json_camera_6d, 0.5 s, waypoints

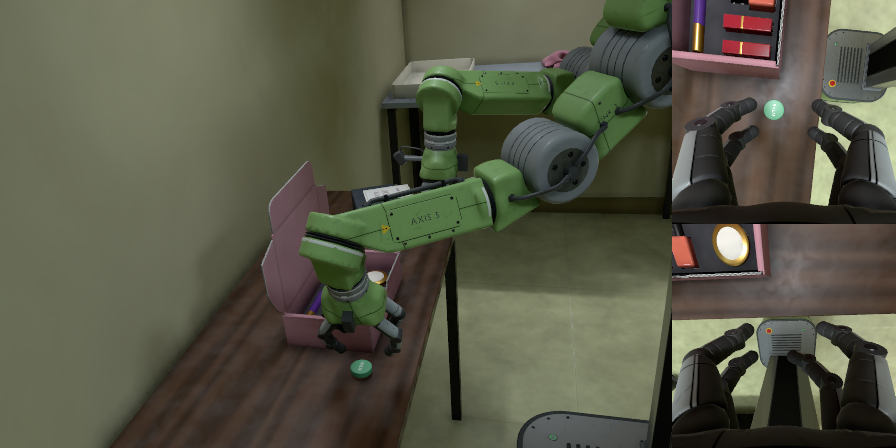R 206 -12 1211, 6 91 42, 31 -42 86, 69, tips 18 -41 147, 18 44 147, -18 11 146, -18 -41 147. L 48 180 963, 20 63 75, 97 0 -25, 61, tips 19 38 146, 18 -38 146, -18 -39 146, -18 38 146. Base. Camera 673, -12 -89 -44
{"right": {"position": [0.206, -0.012, 1.211], "rotation": [-0.950, -0.077, 0.302, 0.305, -0.418, 0.856], "gripper": 0.069, "thumb": [0.018, -0.041, 0.147], "index": [0.018, 0.044, 0.147], "middle": [-0.018, 0.011, 0.146], "ring": [-0.018, -0.041, 0.147]}, "left": {"position": [0.048, 0.180, 0.963], "rotation": [0.157, -0.777, 0.610, 0.967, -0.003, -0.254], "gripper": 0.061, "thumb": [0.019, 0.038, 0.146], "index": [0.018, -0.038, 0.146], "middle": [-0.018, -0.039, 0.146], "ring": [-0.018, 0.038, 0.146]}, "base": [0.000, 0.000, 0.000]}

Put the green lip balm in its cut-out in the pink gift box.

{"right": {"position": [0.206, -0.012, 1.212], "rotation": [-0.950, -0.074, 0.303, 0.305, -0.421, 0.854], "gripper": 0.069, "thumb": [0.018, -0.041, 0.147], "index": [0.018, 0.044, 0.147], "middle": [-0.018, 0.011, 0.146], "ring": [-0.018, -0.041, 0.147]}, "left": {"position": [0.047, 0.181, 0.962], "rotation": [0.158, -0.777, 0.610, 0.967, -0.002, -0.253], "gripper": 0.085, "thumb": [0.019, 0.052, 0.146], "index": [0.018, -0.050, 0.146], "middle": [-0.018, -0.051, 0.146], "ring": [-0.018, 0.030, 0.147]}, "base": [0.000, 0.000, 0.000]}
